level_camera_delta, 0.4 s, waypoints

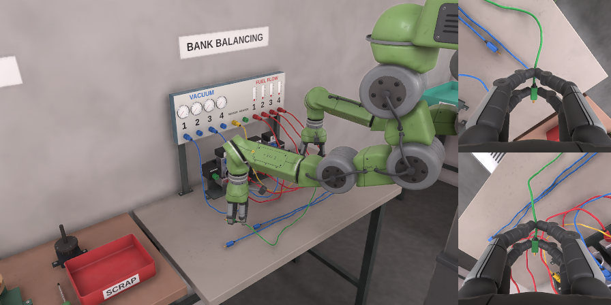R 302 630 1204, 0 100 1, -100 0 7, 0, tips 18 -5 147, 18 10 147, -18 12 146, -18 -11 146. L 11 699 937, -1 100 -1, -22 -1 -98, 0, tips 19 4 147, 18 -5 147, -18 -12 146, -18 11 146. Base. Camera 1590, -1 43 90, 100 3 0

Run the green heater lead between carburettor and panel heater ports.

R456444506500459500500t500529480i500459472m500463476r500536476 L546478537500539499500t500472481i500539471m500538475r500462476 B500500500
